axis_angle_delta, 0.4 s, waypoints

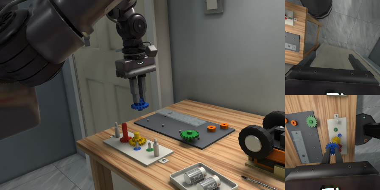R 428 -128 144, 1 0 -100, -98 19 -1, 14. L 554 307 293, 0 0 -100, 0 100 0, 110. Base. Camera -135 -656 373, 71 65 -28, 65 -75 -9

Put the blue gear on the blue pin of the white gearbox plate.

right position: -4.5 -1.4 -6.4; rotation: 0.10 0.59 -0.80 1.1; gripper: 1.0
left position: 0.1 -0.1 -0.1
base: 0.0 0.0 0.0
